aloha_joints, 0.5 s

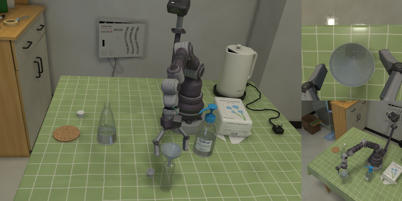R joints -52 46 23 65 10 57 -47, 137 355 153, -8 30 -95, 97 25 0, 78. Camera 310 964 680, -14 -85 -50, -99 11 9
[-0.904, 0.800, 0.404, 1.129, 0.167, 0.997, -0.822, 0.85]

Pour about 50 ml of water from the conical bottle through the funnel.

[-0.547, 0.436, 0.594, 1.510, 0.018, 0.963, -0.727, 1.00]
